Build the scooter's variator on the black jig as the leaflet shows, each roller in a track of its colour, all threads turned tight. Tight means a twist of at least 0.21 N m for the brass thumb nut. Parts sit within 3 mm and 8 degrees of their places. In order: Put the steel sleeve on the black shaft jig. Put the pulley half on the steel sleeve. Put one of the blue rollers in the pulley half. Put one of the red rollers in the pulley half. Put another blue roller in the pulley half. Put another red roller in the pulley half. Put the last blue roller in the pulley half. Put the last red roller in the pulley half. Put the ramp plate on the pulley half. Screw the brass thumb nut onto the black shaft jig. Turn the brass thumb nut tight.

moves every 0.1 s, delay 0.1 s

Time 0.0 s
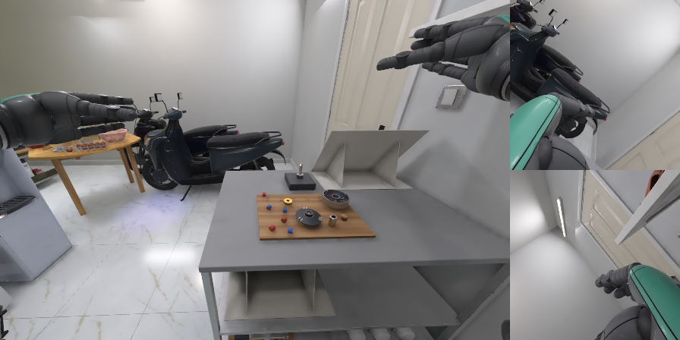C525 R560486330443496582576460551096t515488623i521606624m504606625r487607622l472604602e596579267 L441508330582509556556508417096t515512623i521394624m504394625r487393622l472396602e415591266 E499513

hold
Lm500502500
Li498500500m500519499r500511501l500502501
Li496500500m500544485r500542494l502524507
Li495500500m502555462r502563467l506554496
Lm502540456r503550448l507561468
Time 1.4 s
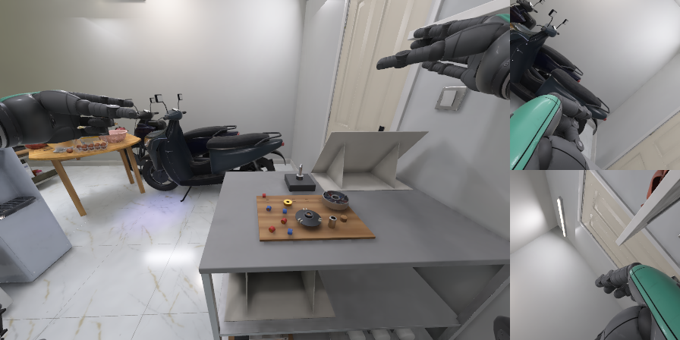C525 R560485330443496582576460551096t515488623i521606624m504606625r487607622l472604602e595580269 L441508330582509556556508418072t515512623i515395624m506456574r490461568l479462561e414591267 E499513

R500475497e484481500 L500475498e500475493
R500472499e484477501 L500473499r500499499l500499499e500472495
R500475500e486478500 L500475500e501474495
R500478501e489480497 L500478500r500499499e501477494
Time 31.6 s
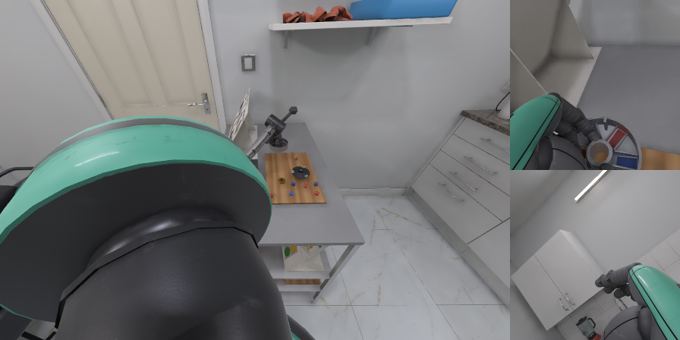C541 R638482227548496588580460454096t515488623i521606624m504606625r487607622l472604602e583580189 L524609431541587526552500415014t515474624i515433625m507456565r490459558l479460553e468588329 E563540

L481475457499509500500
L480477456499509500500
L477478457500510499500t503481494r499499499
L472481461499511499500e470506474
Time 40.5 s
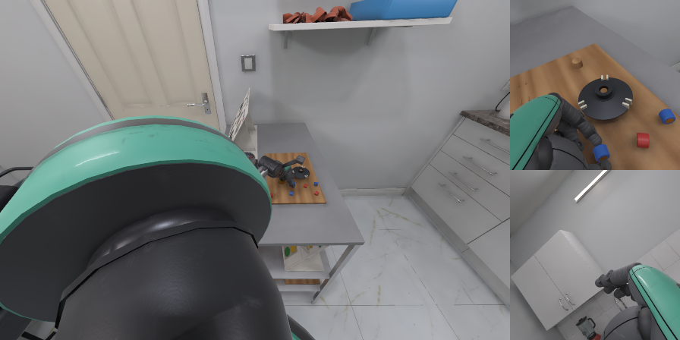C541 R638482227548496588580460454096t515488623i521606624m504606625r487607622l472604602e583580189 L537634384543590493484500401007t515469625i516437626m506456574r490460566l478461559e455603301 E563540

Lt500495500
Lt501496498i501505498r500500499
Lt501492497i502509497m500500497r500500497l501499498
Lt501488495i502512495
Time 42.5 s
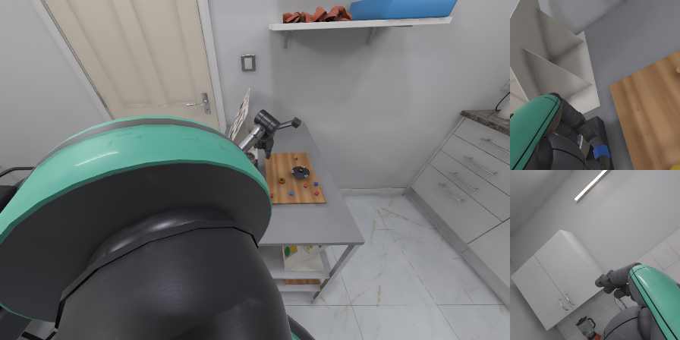C541 R638482227548496588580460454096t515488623i521606624m504606625r487607622l472604602e584579189 L507604398505600501519500402002t515465624i516441625m507455563r490457556l478458551e452591320 E563540

L466501516496488514500
L466503516496489514500e498484515
L467504516495489513500e498483515
L469506515495489512500
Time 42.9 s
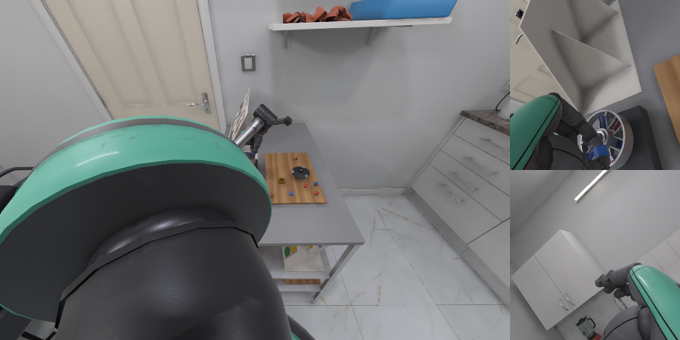C541 R638482227548496588580460454096t515488623i521606624m504606625r487607622l472604602e584580189 L492605404485599494536500407002t515465624i516441625m507455562r490457555l478458551e451586326 E563540

L473507512495490511500
L482508507496492508500
L490507503498495505500
L495505501499498503500
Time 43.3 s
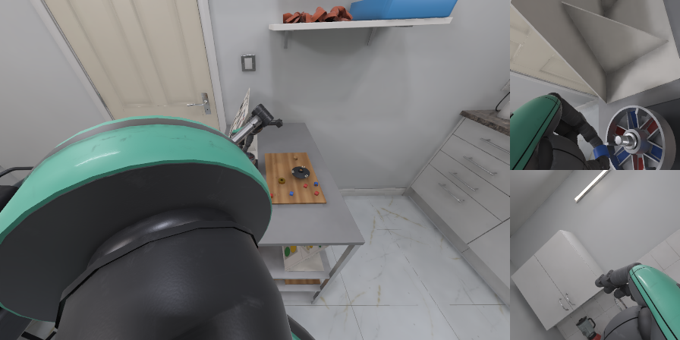C541 R638482227548496588580460454096t515488623i521606624m504606625r487607622l472604602e584580189 L481608409473595484550500413002t515465624i516441625m507455562r490457555l478458551e452581331 E563540

L499501500
hold
hold
L500506500500498500500
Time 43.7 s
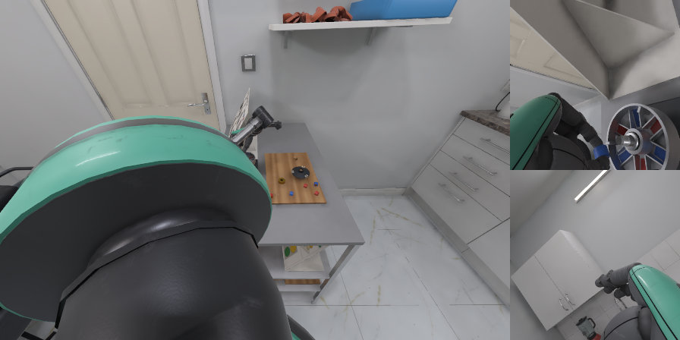C541 R638482227548496588580460454096t515488623i521606624m504606625r487607622l472604602e584580189 L480609409470594482551500414002t515465624i516441625m507455562r490457555l478458551e453580332 E563540

L500513501500496500500
L501517501500495500500
L501517500
L500515499
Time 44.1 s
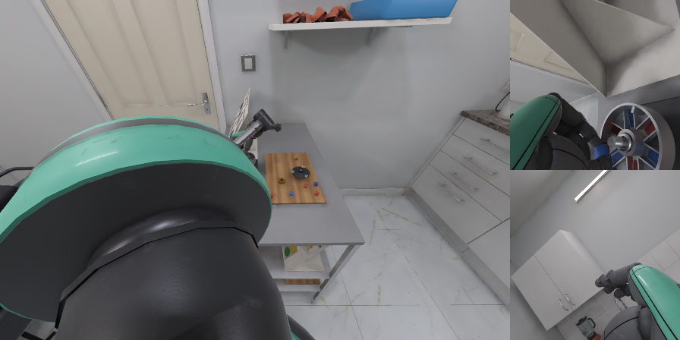C541 R638482227548496588580460454096t515488623i521606624m504606625r487607622l472604602e584580189 L480613410471594481555500417002t515465624i516441625m507455562r490457555l478458551e455581331 E563540

L499512499
L500507500501500500500
hold
hold
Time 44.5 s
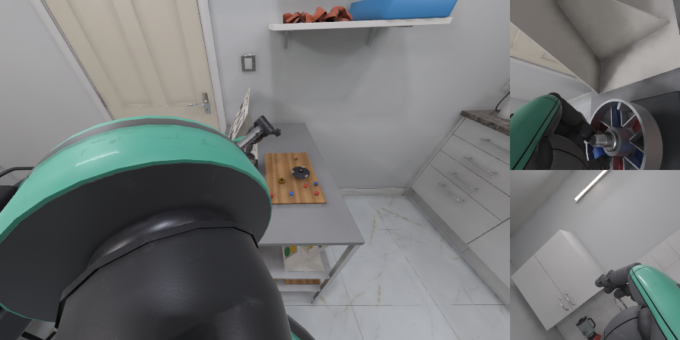C541 R638482227548496588580460454096t515488623i521606624m504606625r487607622l472604602e584580189 L480619409471594481556500417002t515465624i516441625m507455562r490457555l478458551e455583330 E563540

L500499500
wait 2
Lt501494499i501506499
Lt500499500i500501500
Lt500501500i500499500
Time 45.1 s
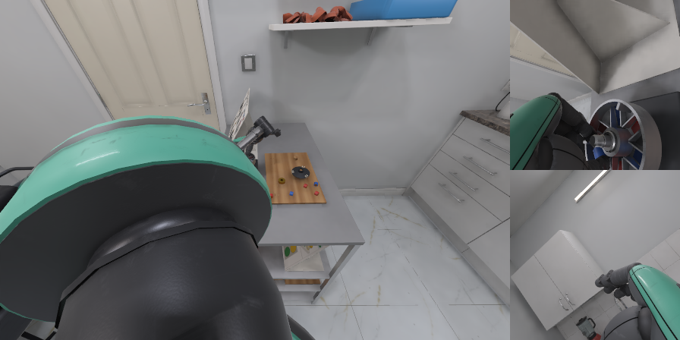C541 R638482227548496588580460454096t515488623i521606624m504606625r487607622l472604602e584580189 L480619410471594481556500417003t515465624i516441626m507455562r490457555l478458551e455583330 E563540

Lt500502499i500499499
Li500499499
Lt500501500i500499500
hold
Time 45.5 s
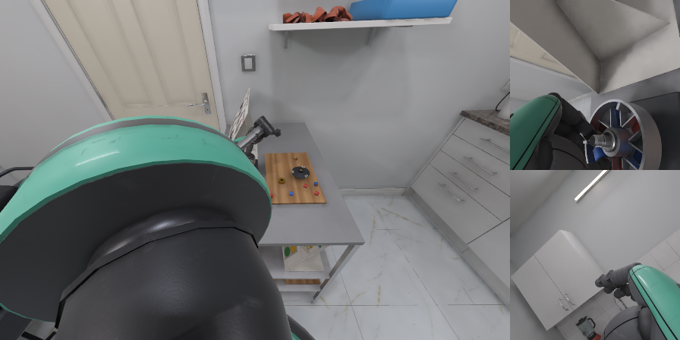C541 R638482227548496588580460454096t515488623i521606624m504606625r487607622l472604602e583580189 L480619410471594481556501417006t515468624i516439625m507455562r490457555l478458551e455583330 E563540

L500499500m500500501r500501501l500500501
L500495500t500501500m500501505r500502504l500502504
L500487500i499499500m500501504r500501503l500501503
L503476498500499499500m500501507r500502506l501502505
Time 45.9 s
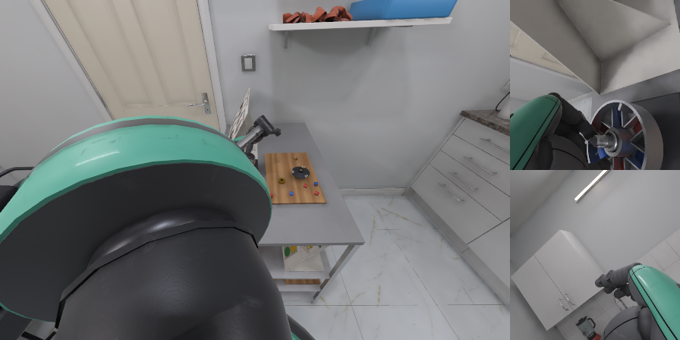C541 R638482227548496588580460454096t515488623i521606624m504606625r487607622l472604602e583580189 L480617410472594481556501417006t515468624i516438625m507456565r490458558l478459553e455583330 E563540

L508466495501499498500i500499500r500501504l501500503
L518469488503499496500m499499504r500500504l500500503
L531485479505498493500m499500502r500500503l500500502e505507497
L540499473506497491500m500500502e504509494
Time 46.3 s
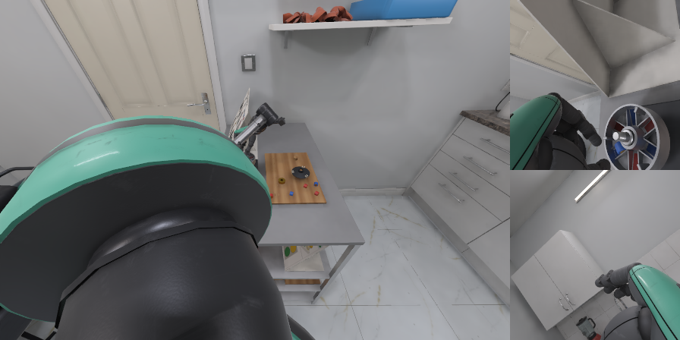C541 R638482227548496588580460454096t515488623i521606624m504606625r487607622l472604602e584580189 L486606406476596484557501418007t515469624i516437626m506456571r490459563l478460557e456581332 E563540

L542505471507497490500m500500502r500500502e495498500
L542507471507497490500m500500502r500500502l501500501e491490504
L542509470506497490500m500500502e495492504
L543509470506497489500e503498503
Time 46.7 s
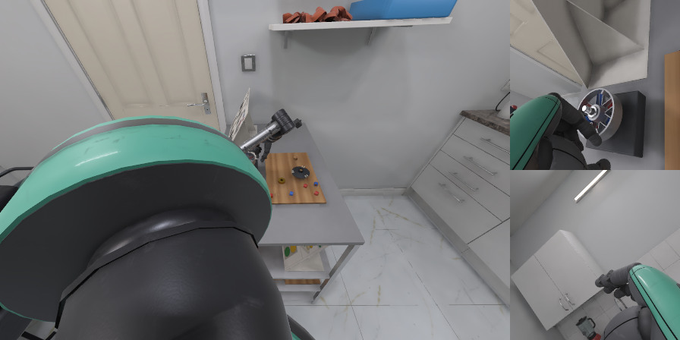C541 R638482227548496588580460454096t515488623i521606624m504606625r487607622l472604602e584580189 L504608394490599494561502420007t515469624i516437626m506456573r490459566l479460559e454582331 E563540

L543509470507497489500l500501501e507503501
L543509471507497490500e511505500
L543508471507497490500e515506500
L543508471508497490500e518507499
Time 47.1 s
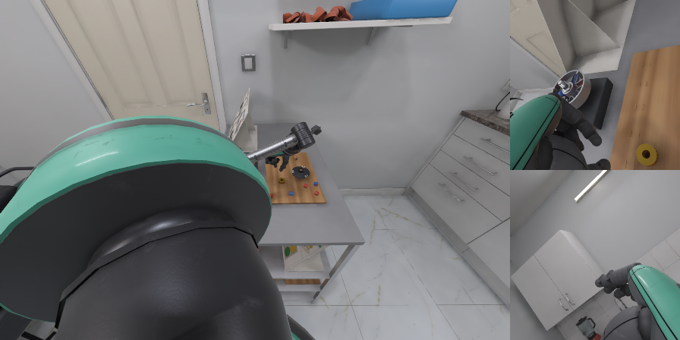C541 R638482227548496588580460454096t515488623i521606624m504606625r487607622l472604602e584580189 L522611382504600505564501423007t515469624i516437626m506456574r490459566l479461560e457582332 E563540

L543509470508497490500e520508499
L543509471508497490500e523510496
L543511472508497490500e526515491
L541515476509498490500e525517486
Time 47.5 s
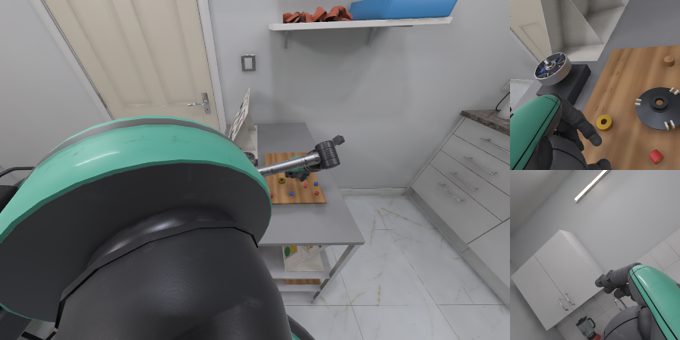C541 R638482227548496587580460454096t515488623i521606624m504606625r487607622l472604602e584580189 L541615371518597518568501427007t515469624i516437626m506456574r490459566l479461560e466585331 E563540

L537522482509498490500e522517485
L528523490508498491500e515513487
L516521497505498494500e507508491
L507513502503499496500
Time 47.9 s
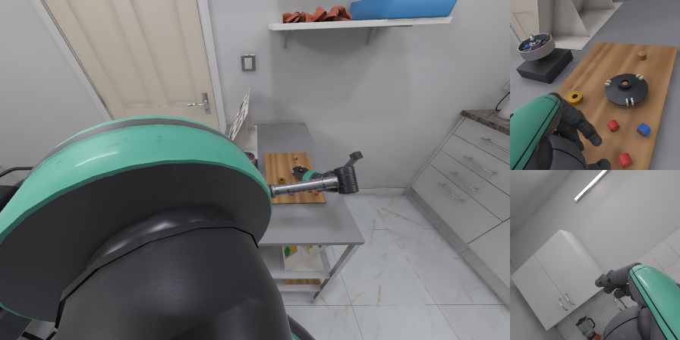C541 R638482227548496588580460454096t515488623i521606624m504606625r487607622l472604602e583580189 L555624365529591530571501429007t515469624i516437626m506456574r490459566l479461560e475592326 E563540

L502506502
hold
L499500500
hold
L501502501t500503501i499498500
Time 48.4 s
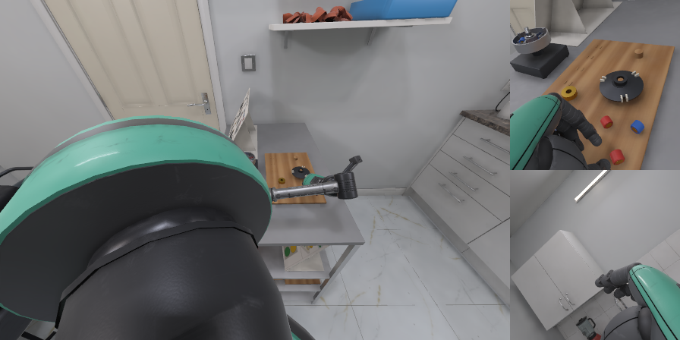C541 R638482227548496588580460454096t515488623i521606624m504606625r487607622l472604602e584580189 L557626365531590531571500430007t515469624i516437626m506456574r490459566l479461560e476593324 E563540

L503505504
L506510506
L507514508i500499500
L506515507
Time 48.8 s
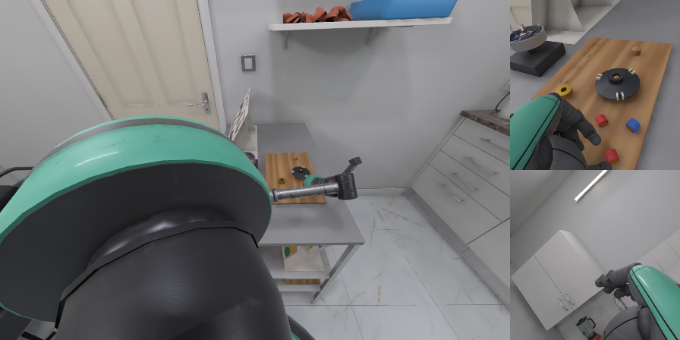C541 R638482227548496588580460454096t515488623i521606624m504606625r487607622l472604602e584580189 L558629367531590531571500430011t514471625i515435626m506456574r490459566l479461560e477593324 E563540

L503513503
L501508500
L499504500
hold
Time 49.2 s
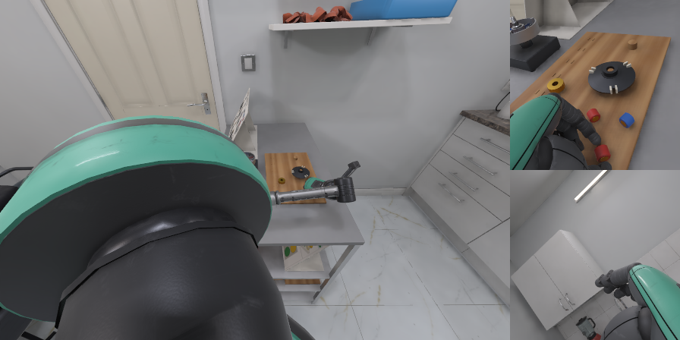C541 R638482227548496588580460454096t515488623i521606624m504606625r487607622l472604602e583580189 L560634369531590531571500430011t514472625i515435625m506456574r490459566l479461560e479594323 E563540

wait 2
Lt500493499i500505500
hold
Lt501493500i501506500
Lt501496500i501506500
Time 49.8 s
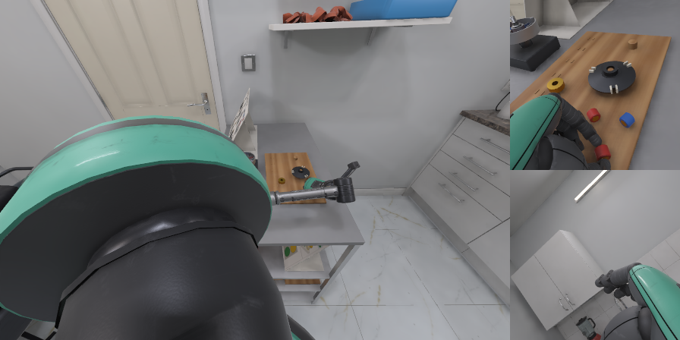C541 R638482227548496588580460454096t515488623i521606624m504606625r487607622l472604602e583580189 L559634369531590531571500430005t514467624i515438626m506456574r490459566l479461560e479594323 E563540

Lt501499499i501503499
Lt501494497i501507497m500500498r500500498l500499498
Lt501489496i502510496m500500497r500500497l501500497
Lm500500497l501499497
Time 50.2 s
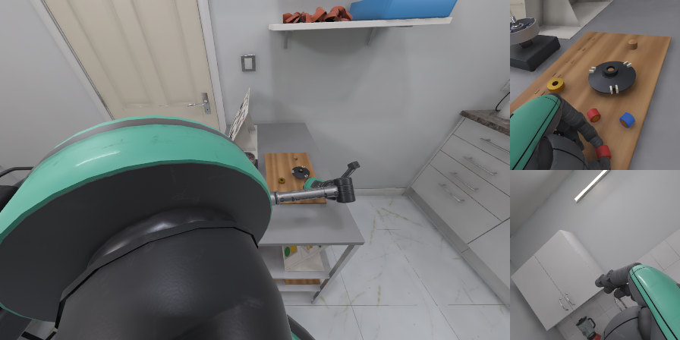C541 R638482227548496588580460454096t515488623i521606624m504606625r487607622l472604602e584580189 L559634369531590531571500430003t515466624i516441625m506456574r490459566l479461559e479594323 E563540

L500495500i501510497m500500497r500500497l501499497
L500486500m500500497r500500497
L500474501m500500497r500500497l500500498
L499462502500501500500m500500497r500500497l500500498
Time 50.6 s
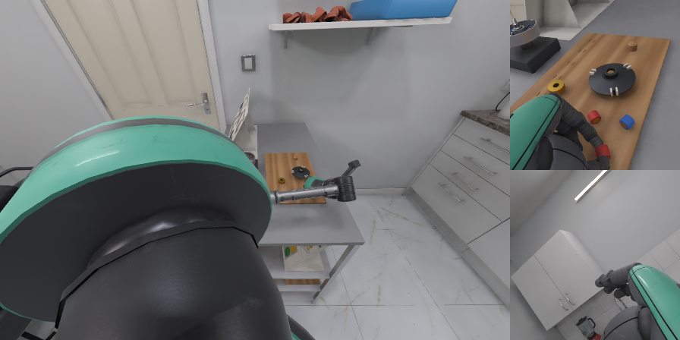C541 R638482227548496588580460454096t515488623i521606624m504606625r487607622l472604602e583580189 L559632369531590531571500430002t515465624i516441625m506456570r490459562l479460555e479594323 E563540

L494456508498504502500e495486516
L487457517496508504500m500500497r500499497l500499498e487480521
L479463525495511506500
L475472530494514507500m500500497r500499498l500499498
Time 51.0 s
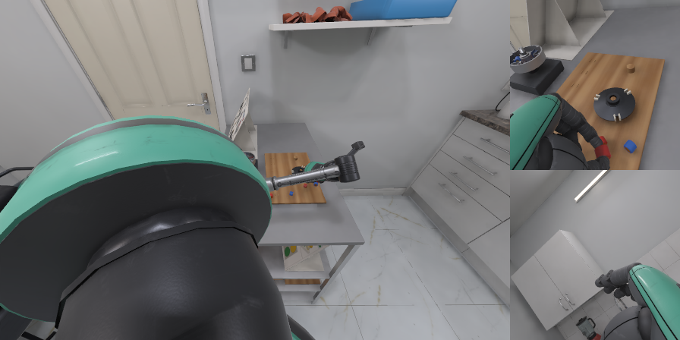C541 R638482227548496588580460454096t515488623i521606624m504606625r487607622l472604602e583580189 L557615372530591527567500425002t515465624i516441625m507456567r490459559l479460553e476588329 E563540

L473478532494515508500
L473480532495515508500m500499498r499499498l500499499
L473481532495515508500
L473481532496515509500
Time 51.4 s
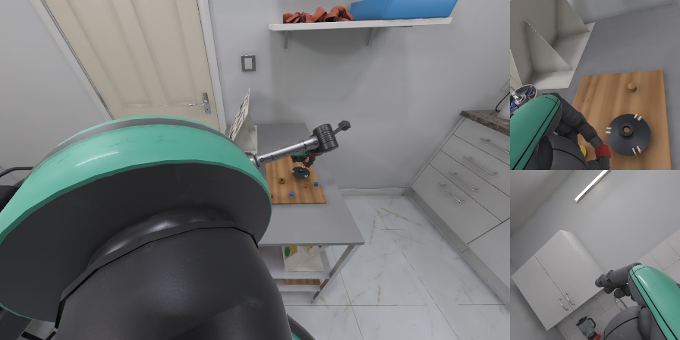C541 R638482227548496588580460455096t515488623i521606624m504606625r487607622l472604602e584580189 L546605384524596514549500413002t515465624i516441625m507455564r490458557l478458551e466579336 E563540

L472483531496515509500e477471511
L471485529497515509500
L469488526498515509500
L468492523498515509500
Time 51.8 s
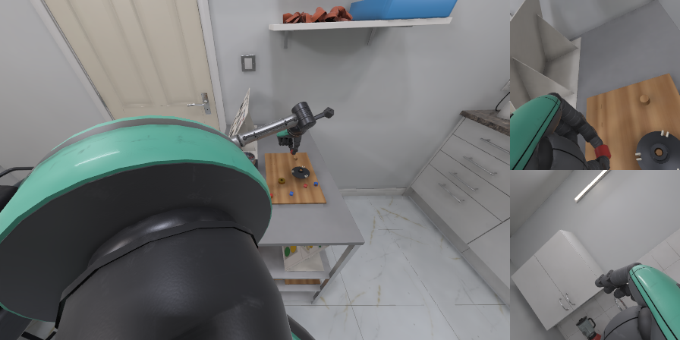C541 R638482227548496588580460455096t515488623i521606624m504606625r487607622l472604602e583580189 L534598397513599504528500404002t515465624i516441625m507455563r490458556l478458551e456567341 E563540

L466495520498515510500
L465499517499515510500
L463504514500515510500
L460508511500515510500
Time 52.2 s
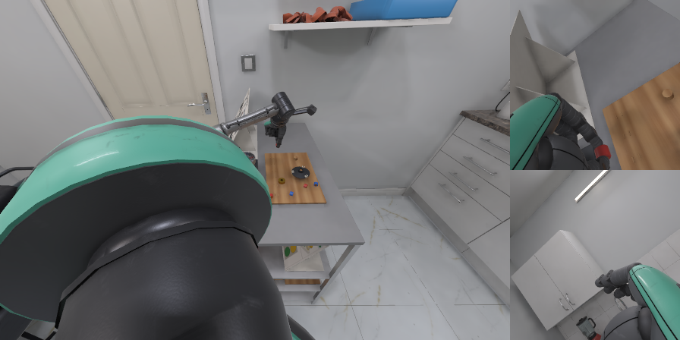C541 R638482227548496588580460455096t515488623i521606624m504606625r487607622l472604602e583580189 L519596405499600500506500400002t515465624i516441625m507455563r490458556l478458551e446561340 E563540

L459510509501515510500
L458512508502515510500
L458513508502515510500
L459513507502516510500
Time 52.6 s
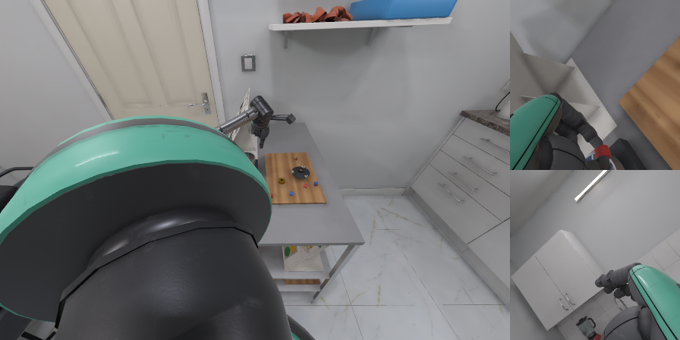C541 R638482227548496588580460455096t515488623i521606624m504606625r487607622l472604602e583580189 L502600410485599503484500401002t515465624i516441625m507455563r490458556l478458551e438567332 E563540

L461513507503515510500
L464513506503514509500
L471512505503512507500
L481511504502509505500
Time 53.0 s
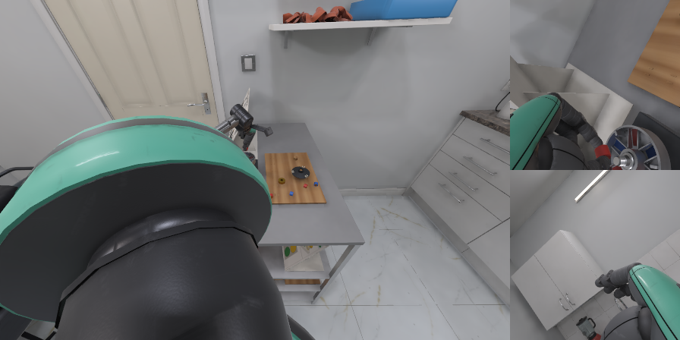C541 R638482227548496588580460454096t515488623i521606624m504606625r487607622l472604602e584580189 L485606414473596511462500407002t515465624i516441625m507455563r490458556l478458551e431571324 E563540

L491508502502505503500
L497504500
hold
hold
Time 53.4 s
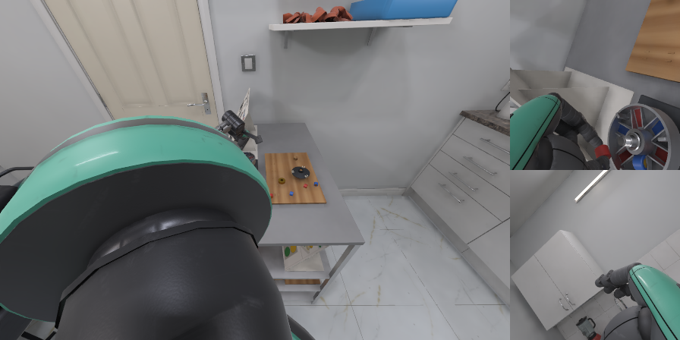C541 R638482227548496588580460454096t515488623i521606624m504606625r487607622l472604602e584580189 L480609415470594516454500411002t515465624i516441625m507455563r490458556l478458551e428572321 E563540

hold
L501507500
L502514500
L502517500500499500500
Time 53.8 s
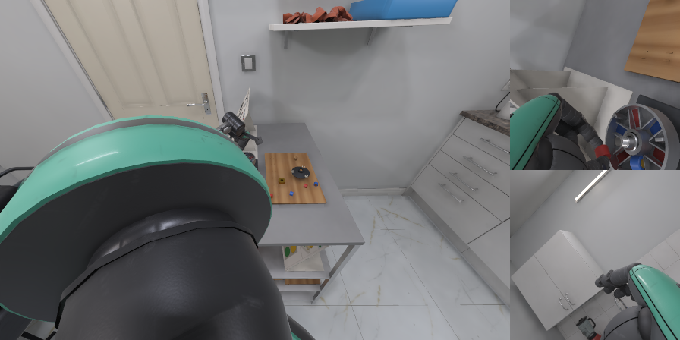C541 R638482227548496588580460454096t515488623i521606624m504606625r487607622l472604602e584580189 L480611415470594516455500411002t515465624i516441625m507455563r490458556l478458551e428572321 E563540

L501517499
L500515499
L500512499
L500506500
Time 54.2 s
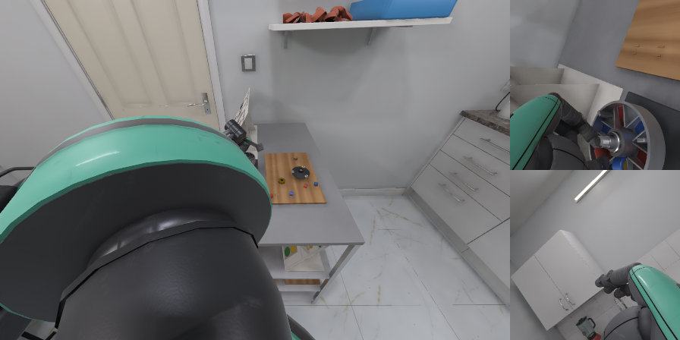C541 R638482227548496588580460454096t515488623i521606624m504606625r487607622l472604602e583580189 L480618415469594516455500411002t515465624i516441625m507455563r490458556l478458551e429574320 E563540

L500502500
hold
hold
Lt501495499i501505499
Lt501500500i500501500
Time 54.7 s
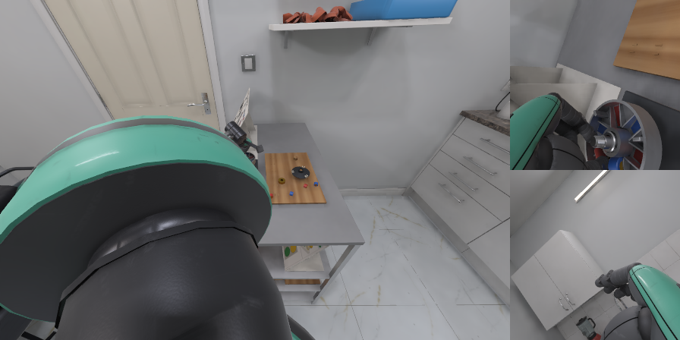C541 R638482227548496588580460454096t515488623i521606624m504606625r487607622l472604602e584580189 L480619415470594516455500411002t514465624i516441625m507455563r490458556l478458551e429574320 E563540

Lt500501500i500499500
Lt500502500i500499500
Lt500502500i500498500
hold
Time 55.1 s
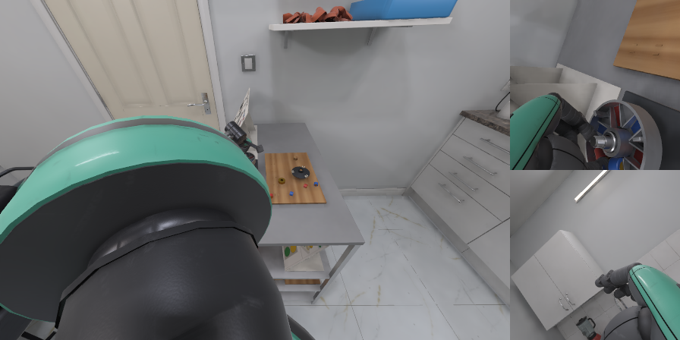C541 R638482227548496588580460454096t515488623i521606624m504606625r487607622l472604602e584580189 L480619415470594516455500411005t514467624i516439626m507455563r490458556l478458551e429574320 E563540

Li500499499
hold
Lt501502500
hold
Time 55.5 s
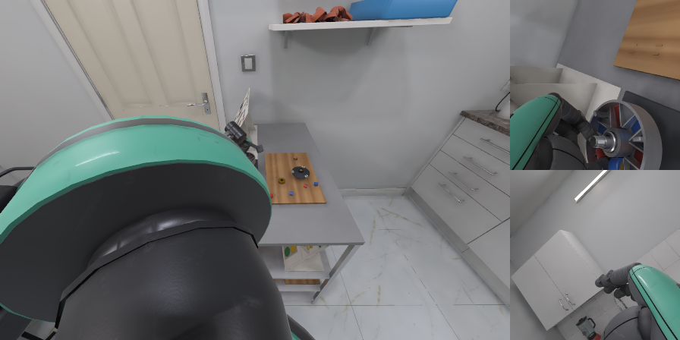C541 R638482227548496588580460454096t515488623i521606624m504606625r487607622l472604602e584580189 L480619415470594516455500411005t514467624i516438625m507455563r490458556l478458551e429574320 E563540

L500495500
L500487500e497494502
L502476497500502500500t501500500m499502511r500502510l501503509
L506465493500504501500t501495499i500504499m500502510r500502509l501503507
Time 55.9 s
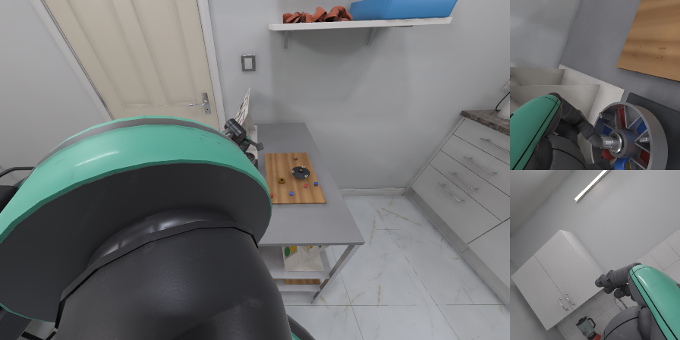C541 R638482227548496588580460454096t515488623i521606624m504606625r487607622l472604602e583580189 L480615415470594516455501411007t515469624i516438625m507455564r490458556l478458551e429573320 E563540

L513468487500509501500t500501501i499499501m500501509r500501508l501502507
L519484479500514501500t500498500i500501500m500499502r500500502l500500502
L523499474500517501500t500503501i500498501m500499501r500500501
L525505472500518500500t500502500i500499500
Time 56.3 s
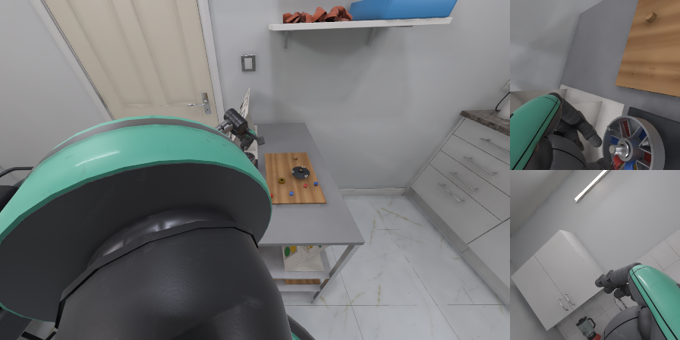C541 R638482227548496588580460454096t515488623i521606624m504606625r487607622l472604602e583580189 L487605408471593521442500419005t515467624i516439625m506457574r490460566l479461559e427572320 E563540

L525507472500519500500m500500501
L525507473500519500500e493498493
L525507473501518501500
L525507472501518501500
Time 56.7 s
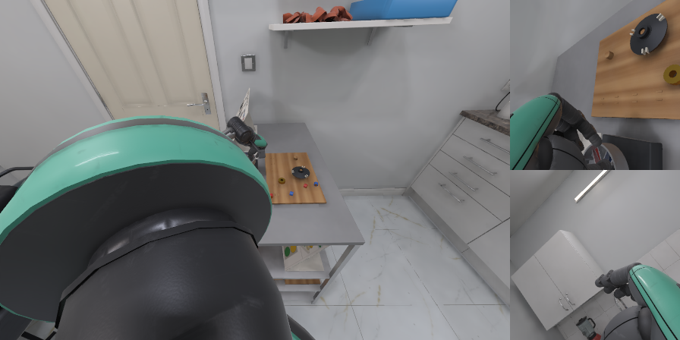C541 R638482227548496588580460454096t515488623i521606624m504606625r487607622l472604602e584580189 L498608396477593529422500438007t515469624i516438625m507456574r490460566l479461559e424572316 E563540

L525507472500518500500
L524506473500518500500
L524507473500519500500
L524506473501519500500
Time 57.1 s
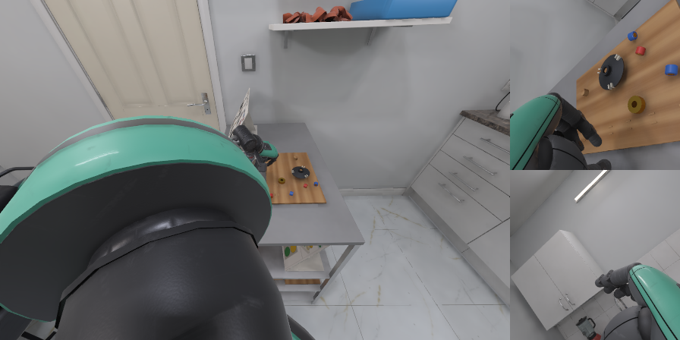C541 R638482227548496588580460454096t515488623i521606624m504606625r487607622l472604602e584580189 L508611385484592536408500461008t515470624i516437625m507456575r490460566l479461559e422572314 E563540

L524506473501518500500
L524506473501518500500e500492506
L525507473500519499500
L524508475500519499500
